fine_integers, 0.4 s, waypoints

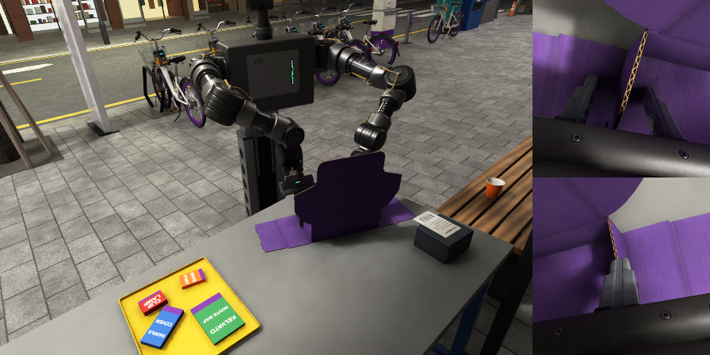R 556 -81 80, 52 1 -85, -12 -99 -9, 0. L 594 161 18, 38 -4 -92, -10 -100 0, 56. Base. Camera 1381 -476 747, -82 27 -50, 35 94 -7
55616,-8135,8004,-29667,2149,-8311,0,59422,16066,1766,30594,-1490,6039,5591,0,0,0

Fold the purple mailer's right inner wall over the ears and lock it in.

55723,-8112,7702,-29693,2149,-8265,0,59504,16110,1168,30603,-1501,6153,1591,6,0,-3
